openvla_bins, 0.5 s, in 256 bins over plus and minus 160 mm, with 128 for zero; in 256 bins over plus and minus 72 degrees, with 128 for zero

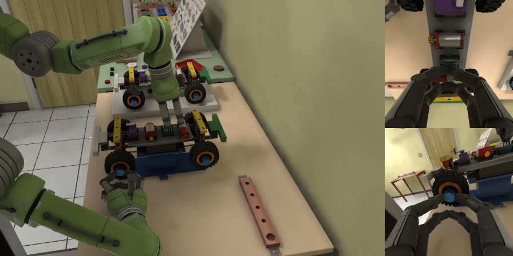R -190 135 836, -35 -39 85, 92 3 39, 15, tips 18 -15 146, 18 16 145, -18 5 143, -18 -5 143. L -51 -20 898, 17 78 60, -16 -58 80, 0, tips 18 3 145, 18 -6 145, -18 -5 145, -18 4 146. Base. Camera 670, 0 -81 -58

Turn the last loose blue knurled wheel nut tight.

129 128 129 132 131 120 4 126 109 138 128 154 142 128 148 142 128 109 140 128 128 128 128 128 128 0 128 128 128 128 128 128 128 128 128 128 128 128 128 128 128
